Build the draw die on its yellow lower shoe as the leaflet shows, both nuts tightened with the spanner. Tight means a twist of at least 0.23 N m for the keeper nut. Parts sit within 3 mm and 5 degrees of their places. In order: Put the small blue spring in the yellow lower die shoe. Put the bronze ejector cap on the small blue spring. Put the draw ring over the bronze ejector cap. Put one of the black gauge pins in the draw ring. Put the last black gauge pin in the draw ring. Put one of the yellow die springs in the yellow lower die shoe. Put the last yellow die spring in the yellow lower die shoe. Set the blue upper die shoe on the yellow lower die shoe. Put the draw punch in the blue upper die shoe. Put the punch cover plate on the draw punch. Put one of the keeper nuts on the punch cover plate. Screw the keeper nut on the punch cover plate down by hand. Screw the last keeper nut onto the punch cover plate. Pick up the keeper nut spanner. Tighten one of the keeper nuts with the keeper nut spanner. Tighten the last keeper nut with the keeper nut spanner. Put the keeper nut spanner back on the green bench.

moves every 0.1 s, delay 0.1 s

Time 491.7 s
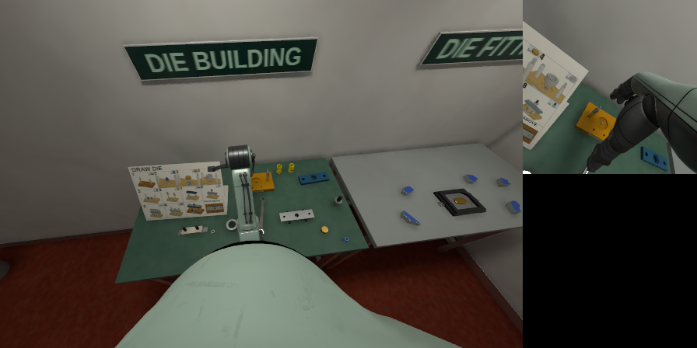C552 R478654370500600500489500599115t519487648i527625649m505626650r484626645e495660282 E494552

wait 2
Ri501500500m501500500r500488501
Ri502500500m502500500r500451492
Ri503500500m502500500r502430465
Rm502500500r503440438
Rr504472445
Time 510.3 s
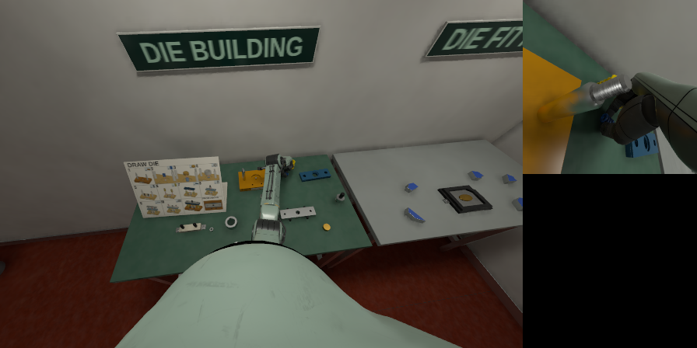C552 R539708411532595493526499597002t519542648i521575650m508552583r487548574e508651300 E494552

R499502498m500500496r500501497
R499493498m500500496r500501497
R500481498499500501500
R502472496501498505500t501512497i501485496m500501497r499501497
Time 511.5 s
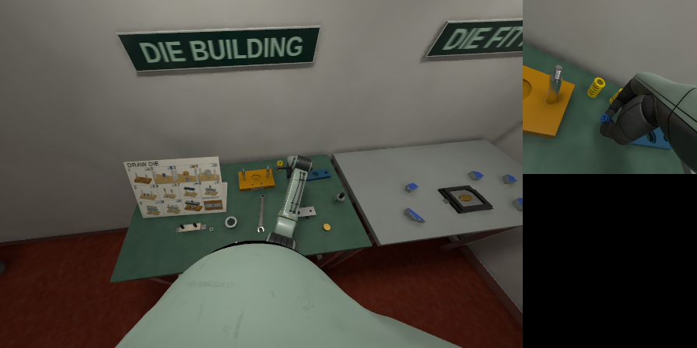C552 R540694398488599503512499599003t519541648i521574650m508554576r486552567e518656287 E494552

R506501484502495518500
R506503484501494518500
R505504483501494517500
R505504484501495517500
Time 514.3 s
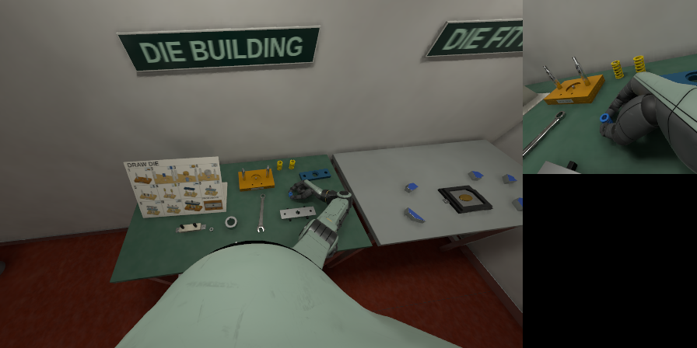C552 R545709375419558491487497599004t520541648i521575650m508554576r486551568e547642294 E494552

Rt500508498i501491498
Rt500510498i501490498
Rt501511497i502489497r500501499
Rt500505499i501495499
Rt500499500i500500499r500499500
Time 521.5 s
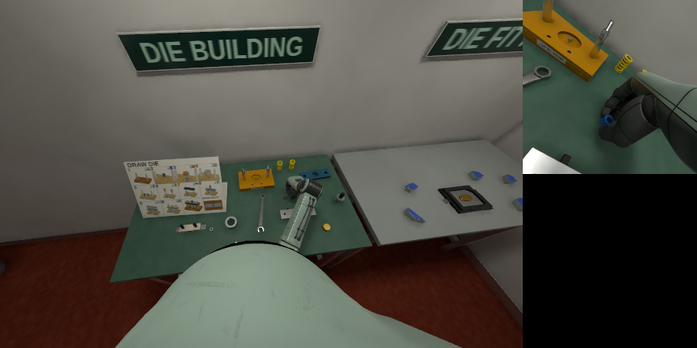C552 R543707375500600499485501599018t520537648i531572650m508575649r486548580e515663270 E494552

Rt500499500i500499500m500496500
Rm500496500
Rm500496500
Rm500495500
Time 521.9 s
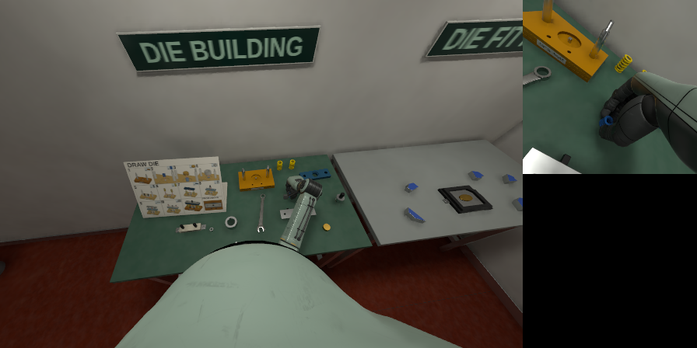C552 R543707375500600499485501599014t519536649i531570650m508570650r486548580e515663270 E494552

Rt500504499i500497499m500500499
Rt501510498i499495499m500499499r500500497
Rt500509498
Rt501509498i499496499m500497499r501500496
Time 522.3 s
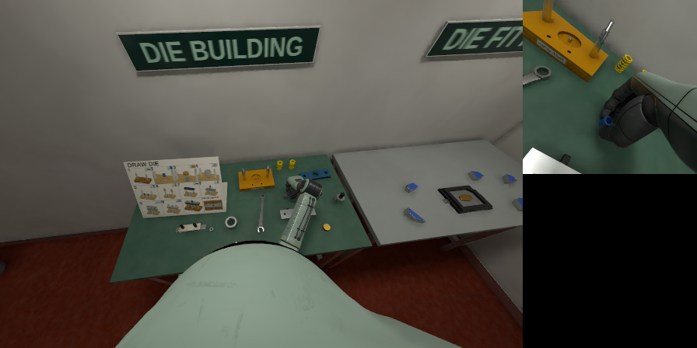C552 R543707375500600499485501599012t519538648i531569650m508569650r486549578e515663270 E494552

Rt501509498i499495498m499496498r501500496
Rt501510498i499494498m499495498
Ri499493498r500500497
Rr500500497
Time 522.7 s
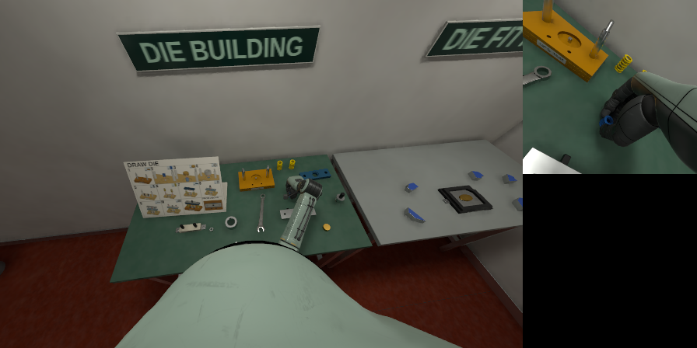C552 R543707375500600499485501599010t519539648i531569650m508568649r487549574e515663270 E494552

Rr500501497
R498495500t502510497r500501497
R495487498
R486478497r499501497
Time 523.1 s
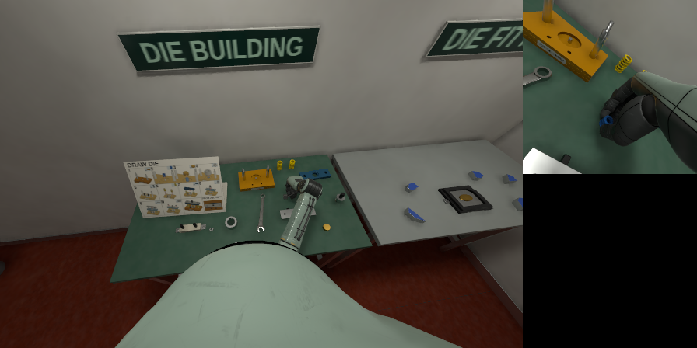C552 R543706375500600499485501599010t519539649i531568650m508568649r487549571e515663270 E494552

R474471496
R465469499t502511497i498493497r500501498
R461471504t502512497i498492497m500495498r500502499
R459474510t502514496i498491497
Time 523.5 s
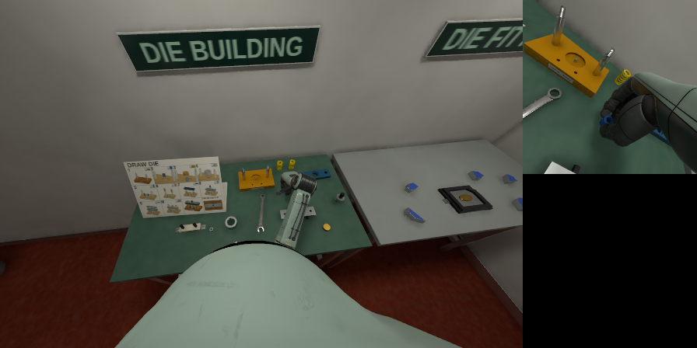C552 R530693374500600500485500599010t519539648i531569650m508568649r486551567e511664270 E494552

R459477515r500501500
R460482521m500495498
R461486526
R462493531
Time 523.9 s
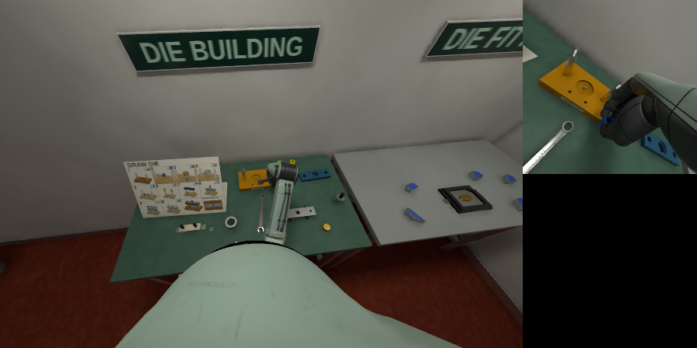C552 R512684382500600499485501599009t519539648i531568650m508567649r486552567e507662278 E494552

R465501534500500501500
R470513533
R477525530
R485530522
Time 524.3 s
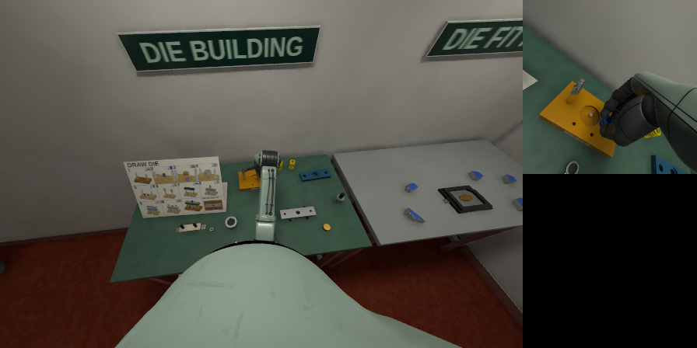C552 R497687396500600498485502599009t519539648i531568650m508567649r486552567e503658288 E494552

R494528511
R499520503
R500510499
Rt502512497m500496499
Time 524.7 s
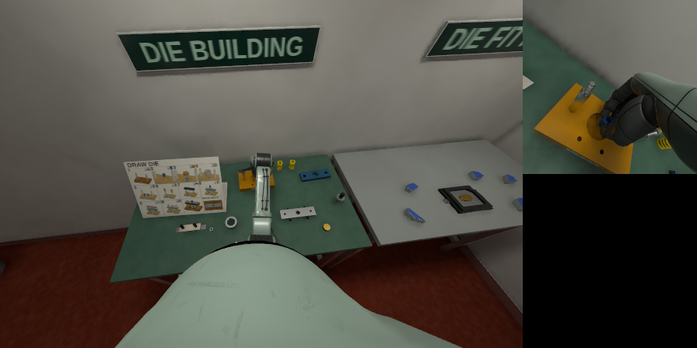C552 R494697400500600498485502599009t519539648i531568650m508567649r486552567e502657288 E494552

Rt502510498i498493497m500497499
hold
R501501501t502510497
R501501501500500499500
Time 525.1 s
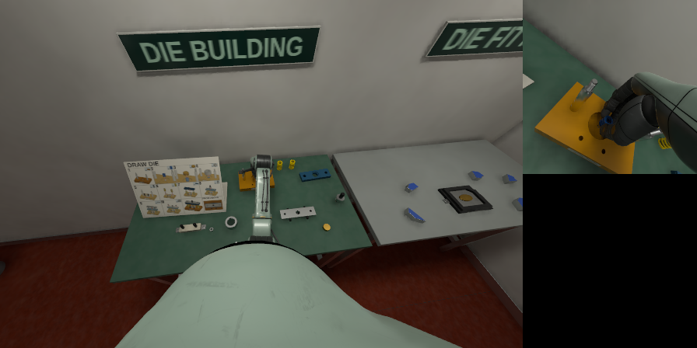C552 R494697400500600499485501599010t519539649i530569650m508567650r486552567e502658288 E494552

R500502500500500498500
R500504500
R500505500
R500505500
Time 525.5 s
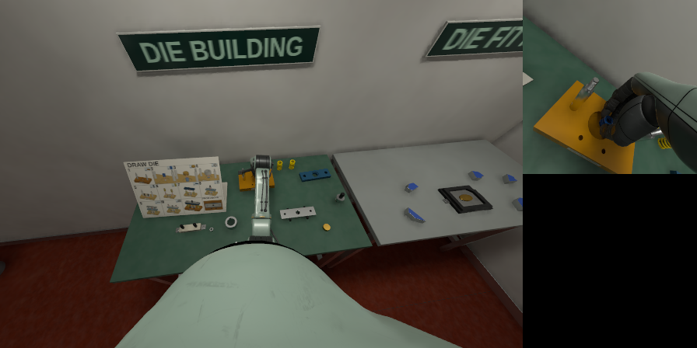C552 R495698401501600499485501599010t519539648i530569650m508567650r486552567e502658288 E494552

R500505500
R500505500
R500505500
R500505500
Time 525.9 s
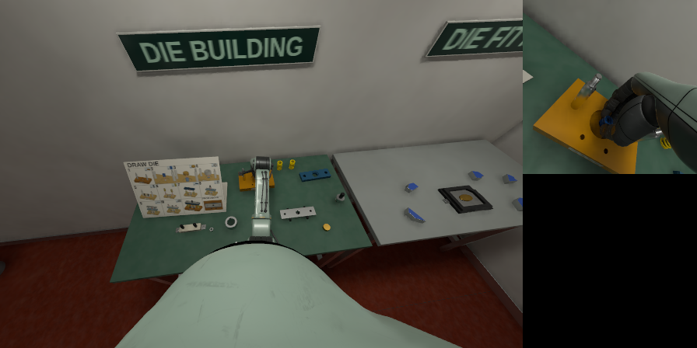C552 R495701401501600499485501599010t519539648i530569650m508567650r486552567e502658287 E494552

R500504500
hold
hold
Rt502508498i499494498m500498499
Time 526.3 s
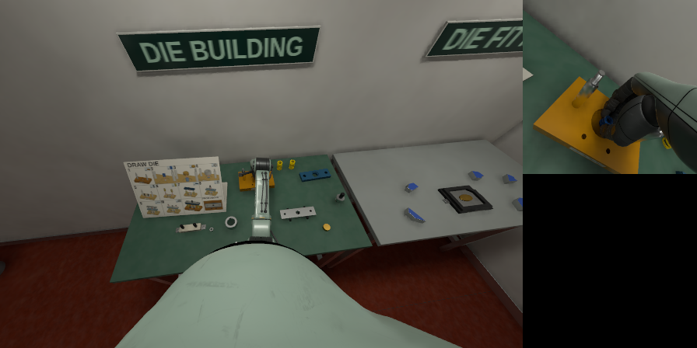C552 R494702401501600499485501599010t519539648i530569650m508567650r486552567e502658287 E494552

Rt501503500i500498500m500499500
Rt500499500i500501500m500501500
hold
Rt500499500i500501500m500501500
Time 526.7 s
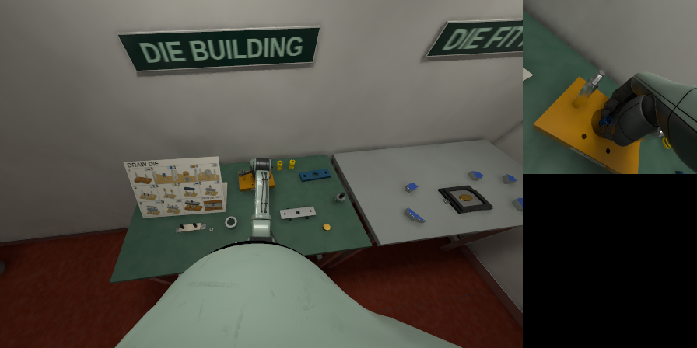C552 R494702401501600499485501599012t519537649i531570650m508568650r486552567e502658287 E494552

Ri500501500m500501500
Rt500497500i500503500m500504500
hold
Ri500503500m500503500r500499501
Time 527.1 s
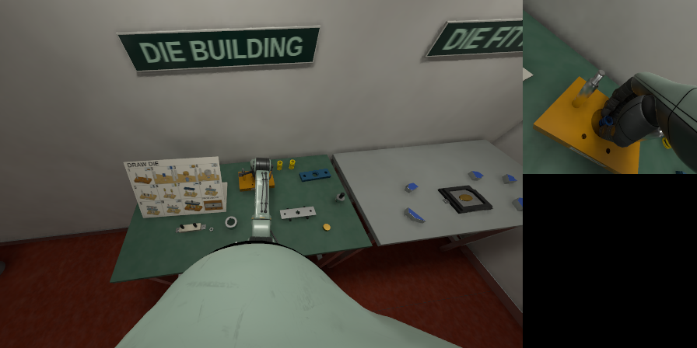C552 R495702401501600499485501599017t519535649i531572650m508571650r486552567e502658287 E494552

Rt500501500i500503500m500504500r500498506
R500498500t501502500r500497508
R500488499t501503500r500497508
R501477498t501500500i500502500m500502500r500499506
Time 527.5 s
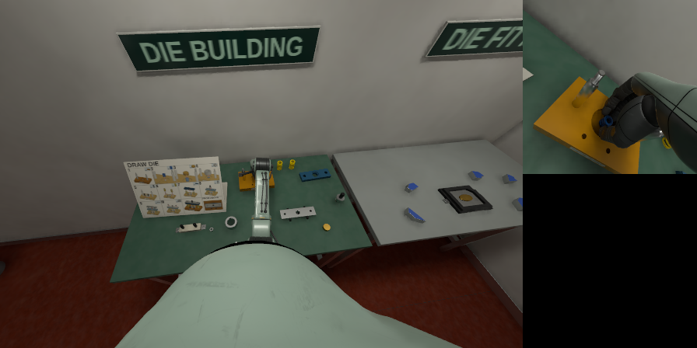C552 R494701401501600499485501599020t519535649i531575650m508575650r486549574e502658287 E494552

R506466492t500496500i500505500m500505500r500500504
R512461483t500492500i500508500m500508500
R520467471t500490500i500510500m500510500
R528477462t500489500i500511500m500511500r500500501
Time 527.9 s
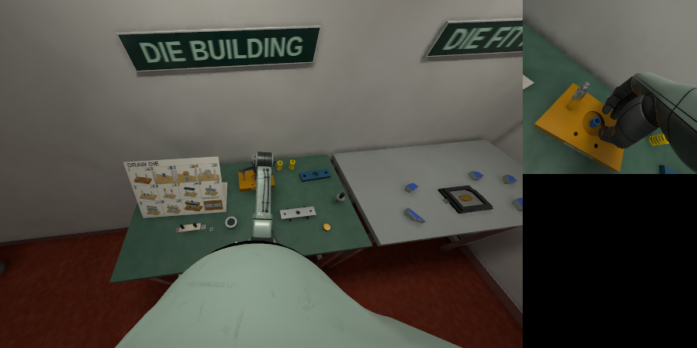C552 R498686395501600500485500599031t519531649i531582650m508582650r486549579e504659284 E494552

R533486459t500492500
R534493459
R536498459499500500500
R537502459
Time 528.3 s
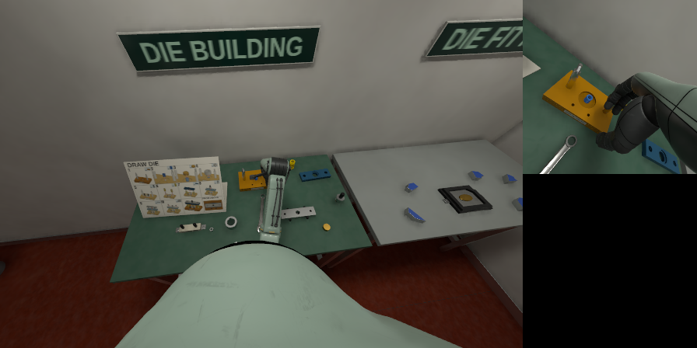C552 R513680378501600500486500599050t519522649i531591650m508591650r486549580e507664272 E494552

R539504461
R540506462
R541508463
R541510465
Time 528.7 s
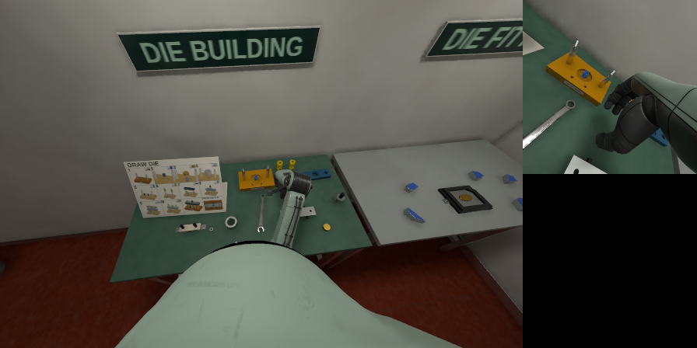C552 R530682360501600500485500599050t519521649i531591650m508591650r486549580e509666260 E494552

R542511466499500500500
R543513467
R544514469
R545515471499501500500
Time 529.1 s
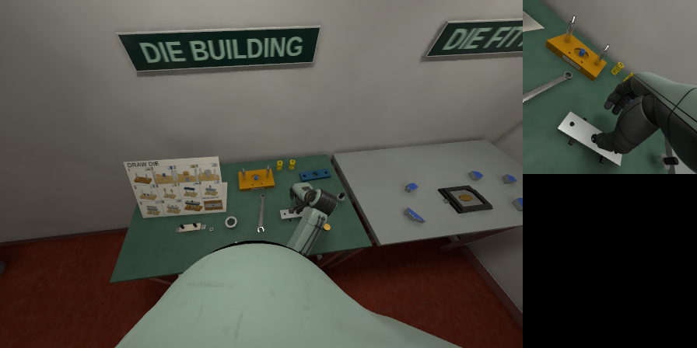C552 R546686347500600500485500599050t519521649i531591650m508591650r486549580e510667255 E494552

R545517474
R545518476
R546520478
R544521481
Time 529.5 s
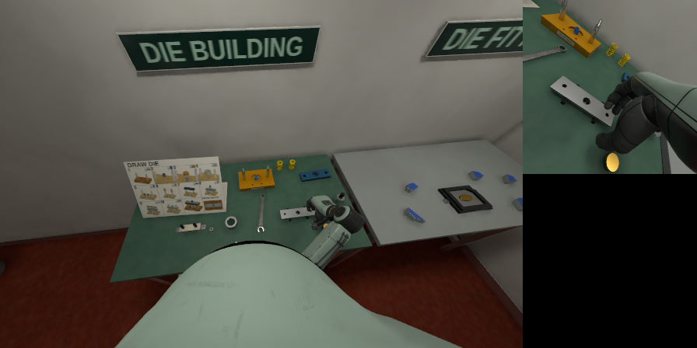C552 R569694334500600500486500599050t519521649i531591650m508591650r486549580e516666254 E494552

R535520486
R523517492
R511510497
hold
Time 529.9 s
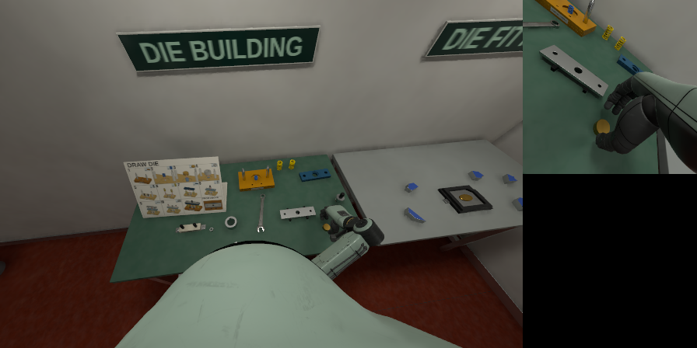C552 R582703329499600500486500599050t519521649i531591650m508591650r486549580e521665255 E494552

hold
R500500500500500500500
hold
hold
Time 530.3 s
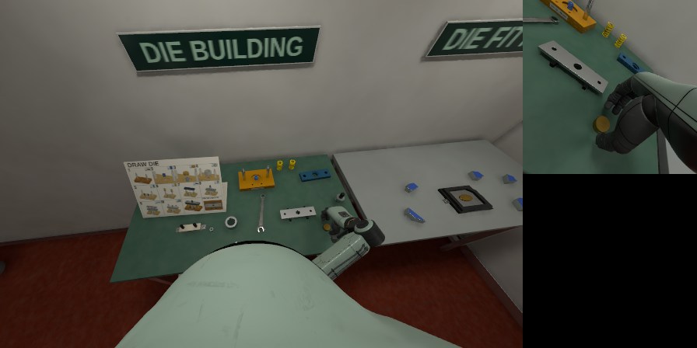C552 R582703329500600500486500599050t519521649i531591650m508591650r486549580e521665255 E494552

R500505500
R500510499
R500512499
R500511500
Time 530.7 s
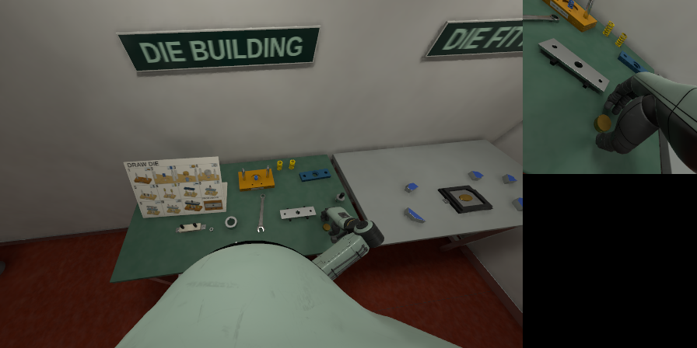C552 R583706329500600500486500599050t519521649i531591650m508591650r486549580e521666255 E494552

R500507500
hold
R500500500
Rt500503500i500498500m500499500
Rt500507500i500494500m500495500
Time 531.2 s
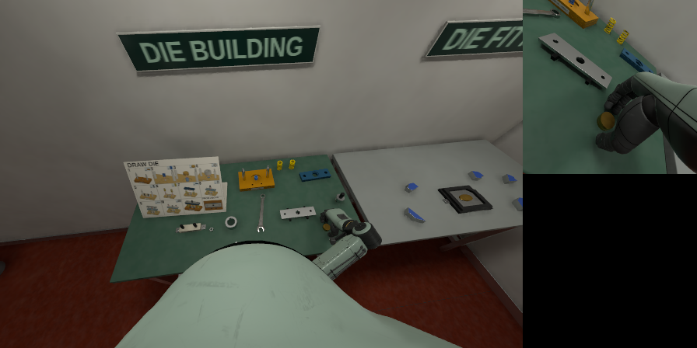C552 R583708329500600500486500599050t519521649i531591650m508591650r486549580e520666255 E494552

hold
Rt500505500i500494500m500495500
Rt500504500i500494500m500495500
Rt500504500i500494500m500495500
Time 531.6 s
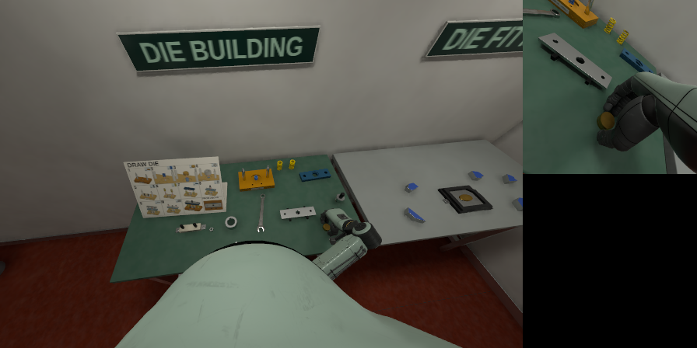C552 R583708329500600500486500599037t519528649i531584650m508585650r486549580e520666255 E494552

Rt500504500i500494500m500495500
Rt500505500i500494500m500495500
Rt500500499i500499499m500495500
Rm500495500
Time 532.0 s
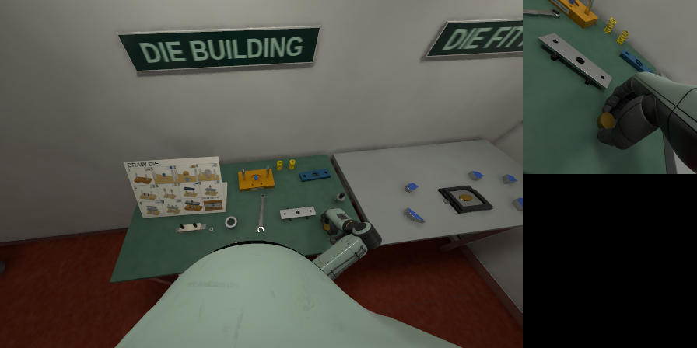C552 R583708329500600500486500599029t519531649i531579651m508579650r486549580e520666255 E494552

Rt500505499i499495499m500499500
Rt501513498i499492499m500498499r500500498
Rt501517497i499491499m500496498r500500496
Ri499491498
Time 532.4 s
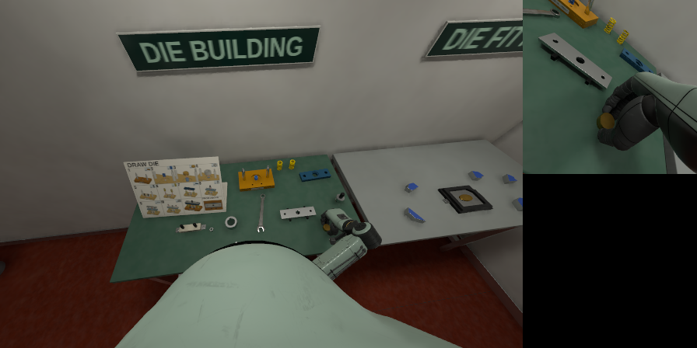C552 R583708329500600500486500599027t519532649i531578650m508577650r486549579e520666255 E494552

Rm500495498r500500496
Rt502515496r500500497
Rt502516496i498490497m500494497r500500497
R499499500r500501497
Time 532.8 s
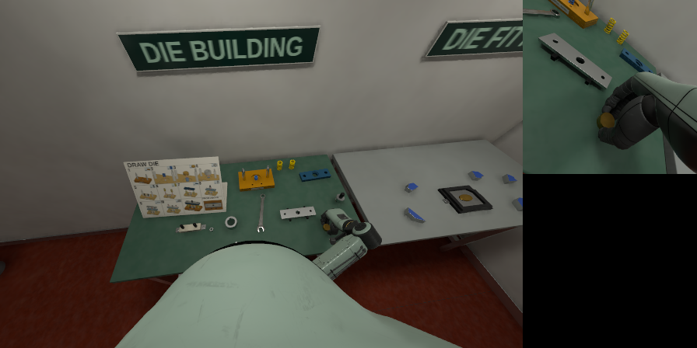C552 R583708329500600500486500599026t519532649i531578651m508577650r486549574e520666255 E494552

R495493501r500501497
R489485503t502517496r500501497
R476479509r500501497
R464477514t503519495i499489497m500494498
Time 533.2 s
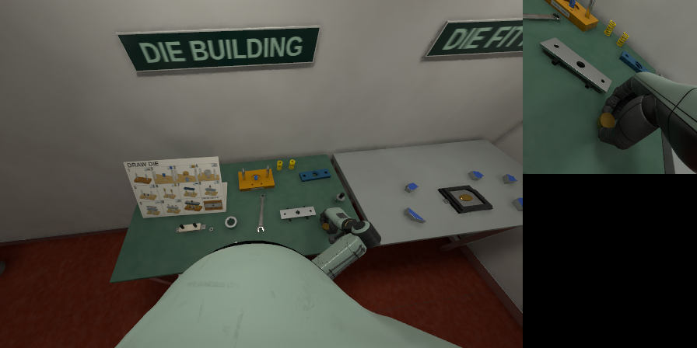C552 R580705329500600500486500599026t519532649i531578650m508577649r486550570e519666254 E494552

R458477518t503520495i498488497m500493498r500501498
R456479521r500501499
R456481524
R457483525m499492497
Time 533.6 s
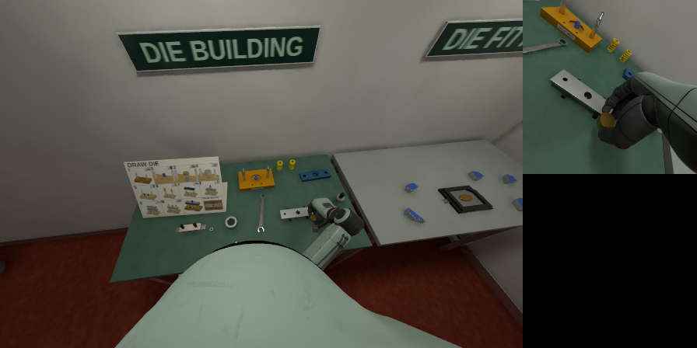C552 R560694338501600499486501599026t519533649i531579651m508577650r486551568e511667253 E494552

R458484527
R459485529
R460486531
R460487532
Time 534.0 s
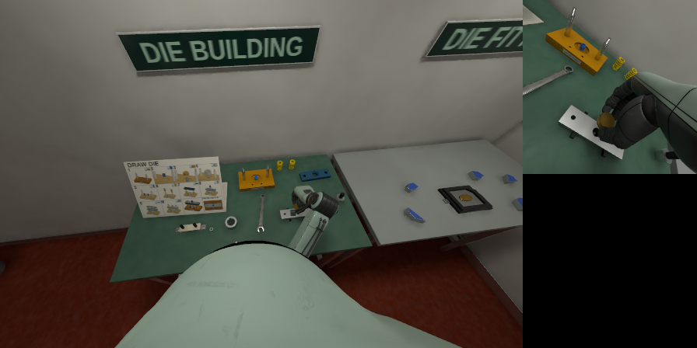C552 R541687351500600499486501599026t520533649i531579651m507577650r486551568e510667257 E494552

R460488533
R461490535
R462492536
R463494537
